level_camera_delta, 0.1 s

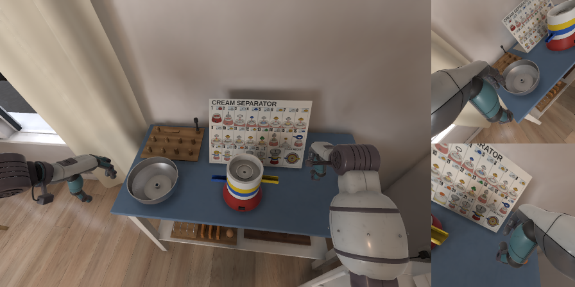R 320 668 425, -2 100 0, 17 0 99, 10, tips 24 36 133, 26 77 135, 9 54 93. L -422 590 339, 0 100 0, -42 0 -91, 76, tips 21 -9 153, 34 -106 154, 9 -106 154. Base. Camera 810, -4 76 65, 100 6 0

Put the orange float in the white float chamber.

R532512502500508499497t500502500i500501500m499500500 L500500500500500500501t500500500i500500500m500500500 B500500500
